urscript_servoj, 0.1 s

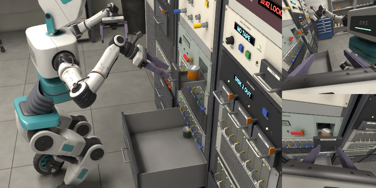R joints 71 99 -41 133 -116 83 61, 439 -483 671, 74 -38 -56, -46 -89 0, 74. L joints 62 38 -38 93 -51 89 -56, 410 61 632, -33 -86 -38, -93 37 -2, 128. Torso joints 151. Camera -289 -1766 1471, 36 77 -53, 90 -44 -4
servoj([1.2433, 1.7222, -0.7170, 2.3236, -2.0314, 1.4561, 1.0619]) # right
rq_move(108) # right
servoj([1.0809, 0.6719, -0.6628, 1.6161, -0.8939, 1.5588, -0.9724]) # left
rq_move(0) # left
set_torso([0.151])

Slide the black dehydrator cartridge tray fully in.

servoj([1.2389, 1.7119, -0.7172, 2.3118, -2.0391, 1.4556, 1.0571]) # right
